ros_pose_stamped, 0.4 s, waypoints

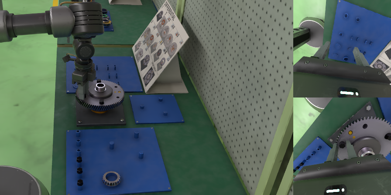R 445 -81 105, 0 0 -100, 46 89 0, 27. L 431 300 161, 0 0 -100, 100 4 0, 75. Base. Camera 396 -1419 987, 19 81 -55, 98 -17 9
right_pose: {position: {x: 0.4451, y: -0.0807, z: 0.1049}, orientation: {x: 0.235, y: 0.972, z: -0.001, w: 0.002}}
right_gripper: {position: 0.0269}
left_pose: {position: {x: 0.4309, y: 0.3003, z: 0.1605}, orientation: {x: -0.692, y: -0.722, z: 0.001, w: 0.001}}
left_gripper: {position: 0.0746}
base: {forward: 0.0000, left: 0.0000, turn_left: 0.000}

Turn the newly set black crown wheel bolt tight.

right_pose: {position: {x: 0.4453, y: -0.0808, z: 0.1056}, orientation: {x: -0.265, y: 0.964, z: -0.001, w: 0.002}}
left_pose: {position: {x: 0.4308, y: 0.3001, z: 0.1607}, orientation: {x: -0.692, y: -0.722, z: 0.001, w: 0.001}}
